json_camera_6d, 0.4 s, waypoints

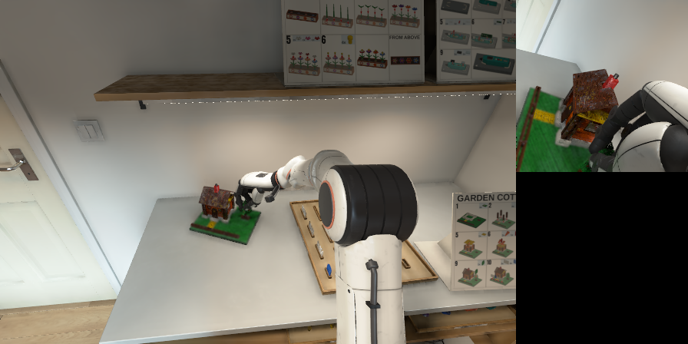R -42 136 918, -21 76 61, -75 -52 40, 0, tips 24 71 172, 32 88 176, 8 45 143, -13 47 96, -28 49 86. Base. Camera 705, 0 -84 -54
{"arm": {"position": [-0.042, 0.136, 0.918], "rotation": [-0.625, 0.374, -0.686, -0.752, -0.524, 0.399], "gripper": 0.000, "thumb": [0.024, 0.071, 0.172], "index": [0.032, 0.088, 0.176], "middle": [0.008, 0.045, 0.143], "ring": [-0.013, 0.047, 0.096], "little": [-0.028, 0.049, 0.086]}, "base": [0.000, 0.000, 0.000]}

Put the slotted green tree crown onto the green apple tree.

{"arm": {"position": [-0.042, 0.136, 0.918], "rotation": [-0.625, 0.374, -0.685, -0.752, -0.524, 0.399], "gripper": 0.000, "thumb": [0.023, 0.063, 0.173], "index": [0.030, 0.103, 0.176], "middle": [0.008, 0.040, 0.134], "ring": [-0.013, 0.047, 0.095], "little": [-0.027, 0.049, 0.086]}, "base": [0.000, -0.001, 0.000]}
